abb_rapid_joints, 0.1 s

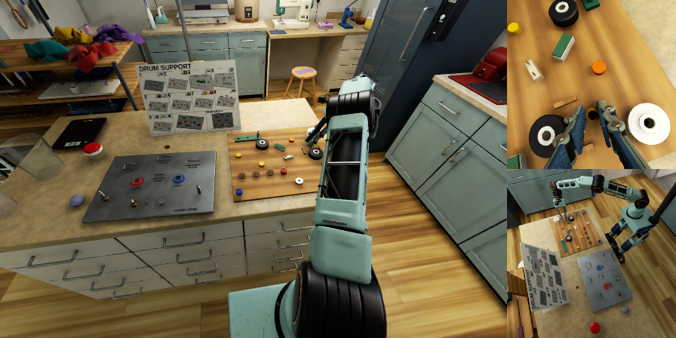R joints 22 68 -26 44 48 88 54, 634 -223 36, 7 46 -88, 99 -15 0, 21. Torso joints 337. Base. Camera -2 123 611, 66 -10 -74, -15 -99 0
MoveAbsJ [21.9,67.6,-25.6,43.9,48.1,88.2,54.2], vmax, fine, tool0;
g_MoveTo 20.9;
Set_torso [336.6];
Set_base [0.0,0.0,0.0];

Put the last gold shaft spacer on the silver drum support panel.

MoveAbsJ [20.5,64.0,-25.8,47.8,47.5,88.1,54.1], vmax, fine, tool0;
g_MoveTo 15.3;
